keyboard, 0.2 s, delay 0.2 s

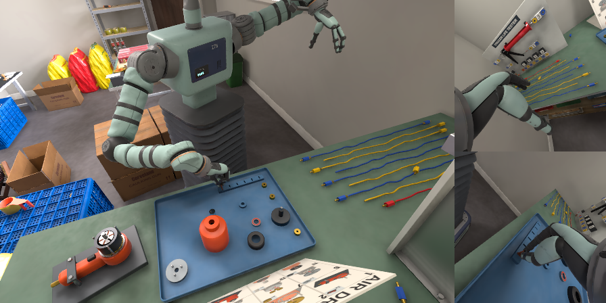R -77 569 514, 0 100 0, 94 0 35, 0, tips 13 33 104, 14 43 105, 5 37 56. L 310 247 813, 0 100 0, -68 0 74, 81, tips 13 10 103, 18 -89 104, 3 -90 105. Base. Camera 609, -6 64 77, 100 10 0

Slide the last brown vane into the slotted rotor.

R> a1 r40 s1 e7
